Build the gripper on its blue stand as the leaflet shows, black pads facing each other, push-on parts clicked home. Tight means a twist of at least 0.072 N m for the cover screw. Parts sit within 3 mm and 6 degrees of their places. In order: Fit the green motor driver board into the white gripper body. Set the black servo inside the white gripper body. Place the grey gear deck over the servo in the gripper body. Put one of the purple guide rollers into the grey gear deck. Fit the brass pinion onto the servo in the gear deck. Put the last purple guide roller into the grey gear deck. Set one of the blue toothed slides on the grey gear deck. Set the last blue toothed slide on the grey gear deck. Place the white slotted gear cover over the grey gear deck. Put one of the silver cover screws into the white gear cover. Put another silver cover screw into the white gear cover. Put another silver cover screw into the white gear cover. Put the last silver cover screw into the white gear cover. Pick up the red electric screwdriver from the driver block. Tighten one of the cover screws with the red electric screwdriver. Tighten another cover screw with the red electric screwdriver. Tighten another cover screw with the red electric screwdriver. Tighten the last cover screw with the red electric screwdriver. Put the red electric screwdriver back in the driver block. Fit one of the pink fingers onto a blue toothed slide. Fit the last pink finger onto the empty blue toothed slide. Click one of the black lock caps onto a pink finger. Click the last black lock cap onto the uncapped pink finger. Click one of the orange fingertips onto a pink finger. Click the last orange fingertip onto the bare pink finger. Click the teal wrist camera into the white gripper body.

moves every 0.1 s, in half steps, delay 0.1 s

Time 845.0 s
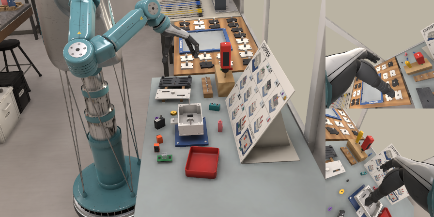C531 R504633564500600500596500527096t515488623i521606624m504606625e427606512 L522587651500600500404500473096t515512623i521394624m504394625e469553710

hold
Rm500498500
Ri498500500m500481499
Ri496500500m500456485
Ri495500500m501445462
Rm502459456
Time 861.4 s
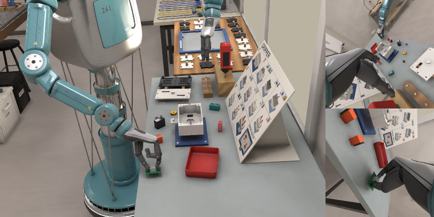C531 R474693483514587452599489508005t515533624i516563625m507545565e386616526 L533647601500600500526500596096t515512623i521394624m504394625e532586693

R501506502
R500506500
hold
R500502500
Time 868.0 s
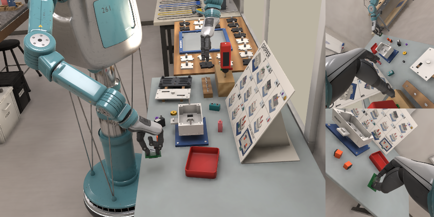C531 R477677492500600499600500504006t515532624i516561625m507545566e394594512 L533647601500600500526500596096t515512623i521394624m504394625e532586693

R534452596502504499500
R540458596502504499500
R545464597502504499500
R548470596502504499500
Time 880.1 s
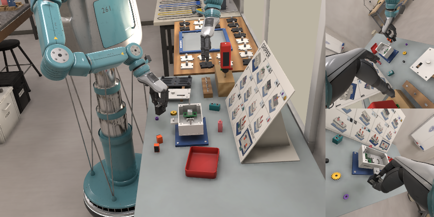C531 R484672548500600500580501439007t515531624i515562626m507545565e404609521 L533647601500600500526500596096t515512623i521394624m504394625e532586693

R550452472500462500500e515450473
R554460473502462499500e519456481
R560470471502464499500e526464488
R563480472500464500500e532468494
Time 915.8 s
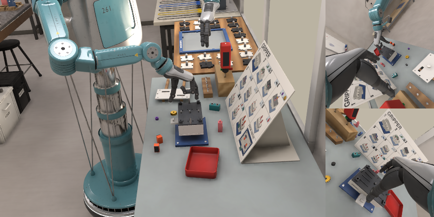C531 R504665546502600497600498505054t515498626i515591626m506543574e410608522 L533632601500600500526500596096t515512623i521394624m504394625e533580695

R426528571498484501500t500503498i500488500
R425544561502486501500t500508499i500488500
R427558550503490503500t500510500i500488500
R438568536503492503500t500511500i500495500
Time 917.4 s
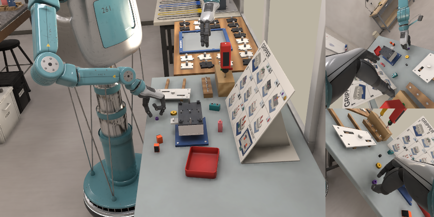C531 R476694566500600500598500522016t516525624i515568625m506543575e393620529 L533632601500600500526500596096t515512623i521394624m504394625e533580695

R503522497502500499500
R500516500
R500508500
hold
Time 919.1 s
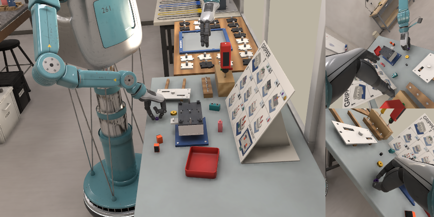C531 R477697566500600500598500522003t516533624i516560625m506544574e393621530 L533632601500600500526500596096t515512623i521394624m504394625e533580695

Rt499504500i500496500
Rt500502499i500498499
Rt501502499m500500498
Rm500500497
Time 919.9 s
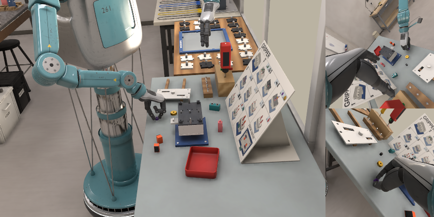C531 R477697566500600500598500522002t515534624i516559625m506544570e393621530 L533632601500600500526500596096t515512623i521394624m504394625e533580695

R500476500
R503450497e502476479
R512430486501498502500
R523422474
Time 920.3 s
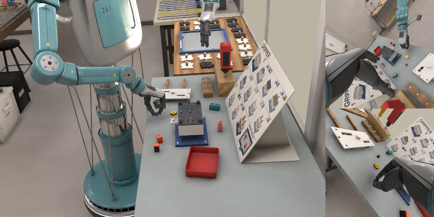C531 R478688565500600500597500522002t515534624i516559625m506544570e394616526 L533632601500600500526500596096t515512623i521394624m504394625e533580695

R538420461
R551424449
R559434440
R564446434
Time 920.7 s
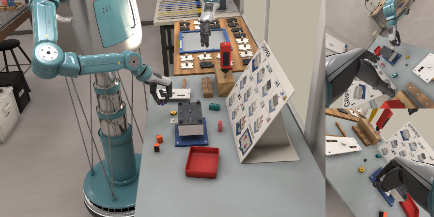C531 R487672554500600501597500523002t515534624i516559625m506544570e400607519 L533632601500600500526500596096t515512623i521394624m504394625e533580694

R560462436
R553476442
R544496453
R533512465499502498500
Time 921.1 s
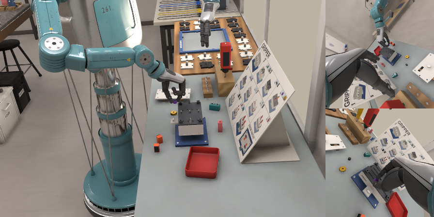C531 R499667542499600501597501523002t515534624i516559625m506544570e408602518 L533632601500600500526500596096t515512623i521394624m504394625e533580694

R519524480
R506528494
R500518500
R498506501498500499500
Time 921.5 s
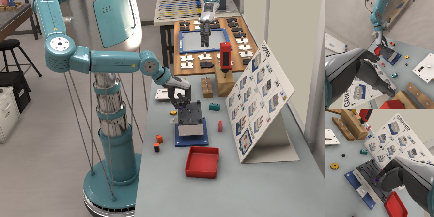C531 R501671539500600501597500522002t515534624i516559625m506544570e410604520 L533632601500600500526500596096t515512623i521394624m504394625e533580694

R500502500
Rt502504499m500500499
hold
R500502500
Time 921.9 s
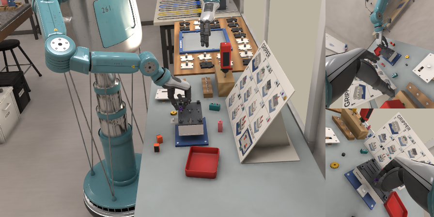C531 R501671539500600500597500522002t516534624i516559625m506544569e410604520 L533632601500600500526500596096t515512623i521394624m504394625e533580695

R502504499498500499500
hold
hold
hold
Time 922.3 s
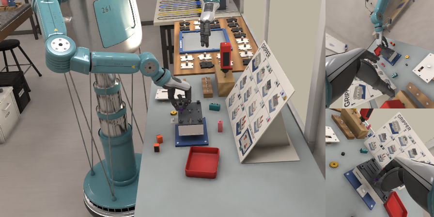C531 R501672539501600499597499522002t517534624i516559625m507544569e410605520 L533632601500600500526500596096t515512623i521394624m504394625e533580695

R499500498499500498500
hold
R499502498499500498500
Rt499504499
hold
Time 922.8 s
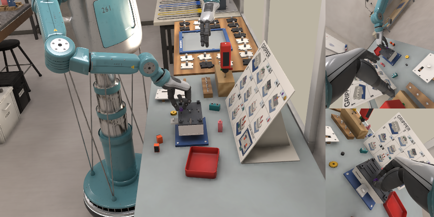C531 R501672539502600498597498522002t517534624i516559625m507544569e409605520 L533632601500600500526500596096t515512623i521394624m504394625e533580695

hold
hold
hold
R500502500
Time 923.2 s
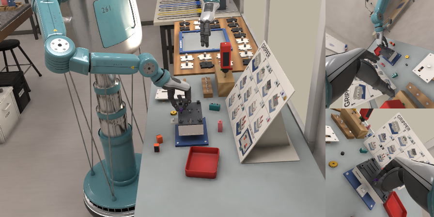C531 R501672539502600498597498522002t516535624i516559625m507544569e409605520 L533632601500600500526500596096t515512623i521394624m504394625e533580695

R500504500
R501504502
R501504502
hold
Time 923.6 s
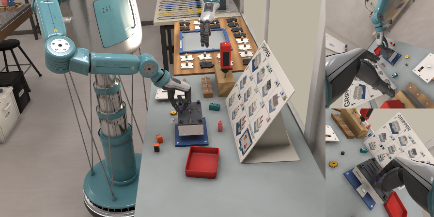C531 R501673539502600498597498522002t516535624i516559625m507544569e409605520 L533632601500600500526500596096t515512623i521394624m504394625e533580695

hold
R499500498
hold
hold
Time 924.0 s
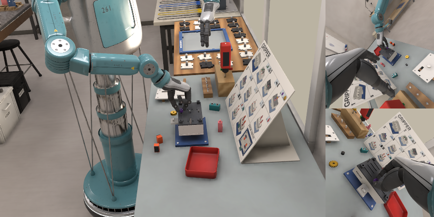C531 R501673539502600498597498522002t516535624i516559625m507544569e409605520 L533632601500600500526500596096t515512623i521394624m504394625e533580695

R500506500
R500510500
R500510500
R500506500t501503500i500498500
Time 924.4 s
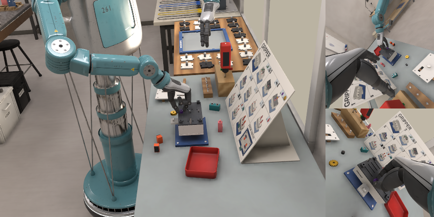C531 R501675539502600498597498522002t516535624i516559625m507544569e409606521 L533632601500600500526500596096t515512623i521394624m504394625e533580695

R500504500t500501500i500499500
Rt500499500i500501500
Rt500499500
Rt500498500i500502500
Rt500497500i500503500
hold
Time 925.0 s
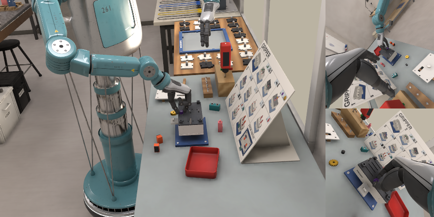C531 R501675539502600498597498522005t516533625i516561625m507544569e409606521 L533632601500600500526500596096t515512623i521394624m504394625e533580695

Rt500498500m500500502
Rt500498500i499502500
Rm500500502
Rm500500502
Rm500500502
Rm500500502
Rm500500502
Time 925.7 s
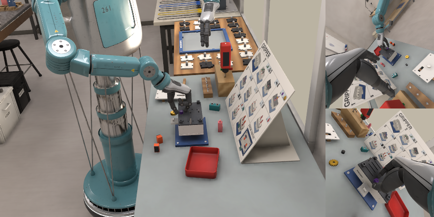C531 R501675539502600498597498522010t515529625i515564625m507544574e409606521 L533632601500600500526500596096t515512623i521394624m504394625e533580695

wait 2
Li499500500m500507500
Li497500500m500533494
Li495500500m501555473
Li495500500m502551457
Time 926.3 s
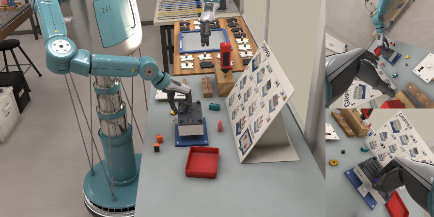C531 R501675539502600498597498522010t515529625i515564625m507544574e409606521 L533632601500600500526500596086t515512623i518395624m505429617e533580695

Lm502528461
Lm501508478
Lm500503491
Lm500500494
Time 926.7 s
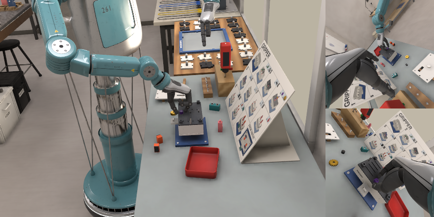C531 R501675539502600498597498522010t515529625i515564625m507544574e409606521 L533632601500600500526500596072t515512623i515395624m506456578e533580695

Lm500500496
hold
hold
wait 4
R500480500 L489516493500498500500t500495502i500511502
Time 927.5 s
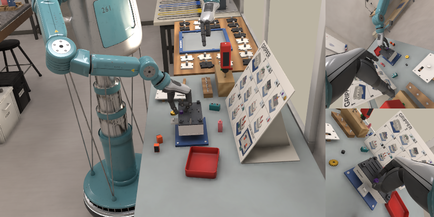C531 R501675539502600498597498522010t515529625i515564625m507544574e409606521 L533632601500600500526500596072t515512623i515395624m506456574e533580695

R498462499 L477534486500496500500t500489502i500517502
R489458493e485474479 L464552478500494500500t500489501i500516501
R476464484502498499500 L456564472500492500500t500488500i500511500
R453474470502496499500 L448574468500490500500t500490500i500511500
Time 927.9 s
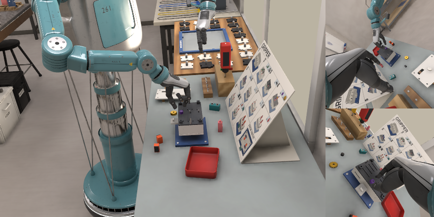C531 R499667537503600498597498523010t515529625i515564625m507544574e406602517 L526642597500600500522500598050t515500625i515413626m506456574e533585691

R434482455501494502500 L443576465500490500500t500489500i500511500e493538464
R418488446501494502500 L441578464500492500500t500489500i500510500e490542459
R411492442502494501500 L442578461498492499500t500490500i500505500e485550457
R408496440502492501500 L442578461498490499500t500491500
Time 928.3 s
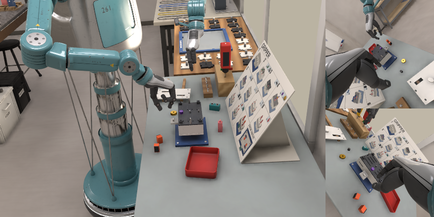C531 R482664527502600499596498527010t515529625i515564625m507544574e390595513 L513659589500600500516500599031t515487625i515425626m506457574e530594682

R408498440501492502500 L444576461500490500500t500493499i501511498m500500499
R413498443501494504500 L445576458500490500500t500501500i500501500m501500500
R419498448501494504500 L447576458499492498500t500500499i499500500m500500501
R430498455 L453572462499492498500t500499500i499495501m500500501
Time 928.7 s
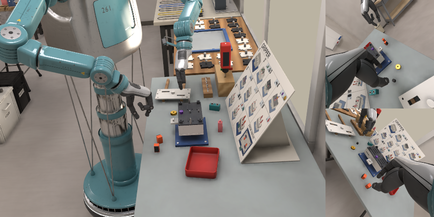C531 R463664515501600500595499532010t515529625i515564625m507544574e375589512 L501675581500600500509500600026t515483624i515428625m507457574e523608672

R442498461501496502500 L458566467500492500500t500498500
R458498471 L469560474500494500500
R471498480500498500500 L479552479500496500500
R484500490 L491542490
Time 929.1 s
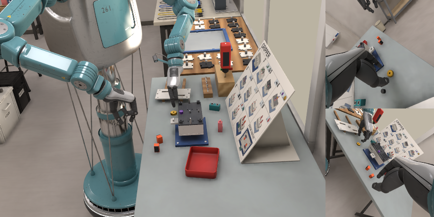C531 R453663509500600500594500533010t515529625i515564625m507544574e368585513 L494689575500600501504499600025t515481624i515426626m506457575e514617665

R494500495 L495532497
L500518500
hold
hold
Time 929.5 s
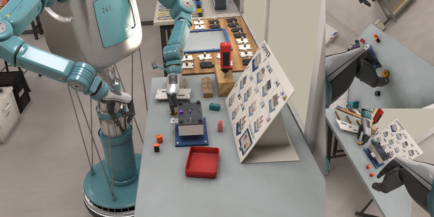C531 R452663508500600500594500534010t515529625i515564625m507544574e368585513 L494693574500600501504499600025t515481624i515426626m506457575e512619664

hold
L501512502
L501524502499498498500
L501524502
L500514500498500501500
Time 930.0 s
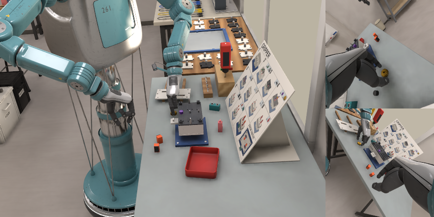C531 R452663508500600500594500534010t515529625i515564625m507544574e368585513 L494696575500600500503500600025t515481624i515426626m506457575e511620664

L500508500
L500504500500500500500
hold
hold
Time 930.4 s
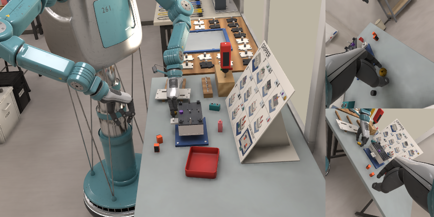C531 R452663508500600500594500534010t515529625i515564625m507544574e368585513 L494697575500600500503500600025t515481624i515426626m506457575e510621664

L500500500
Lt500497500i500504500
Lt500495500i500506500
Li500507500
Lt499496500i500507499
L500500500t499496500i500507499
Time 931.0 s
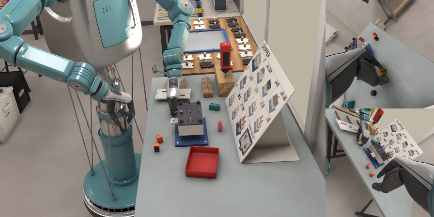C531 R452663508500600500594500534010t515529625i515564625m507544574e368585513 L494697575500600500503500600018t516477624i515431626m506457575e510621664

Lt500496500i501506500
Lt500496500i500504500
Lt500496500i500505500
Lt500498499i500503499m500500499
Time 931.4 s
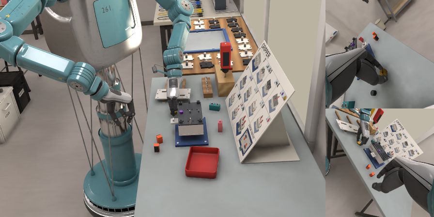C531 R452663508500600500594500534010t515529625i515564625m507544574e368585513 L494697575500600500503500600011t515473625i515437626m506457575e510621664

Lt501495498i501506498m500500497
hold
Lt501493499i501506499m500500497
Lt500493499m500500497
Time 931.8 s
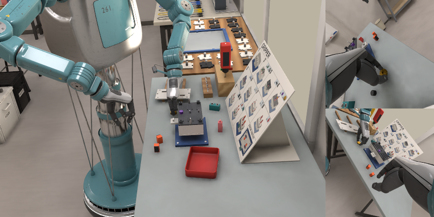C531 R452663508500600500594500534010t515529625i515564625m507544574e368585513 L494697575500600500503500600011t515473624i516439625m506456572e510621664

Lm500500497
Li501506498m500500497
L500496500
L500478500m500500497
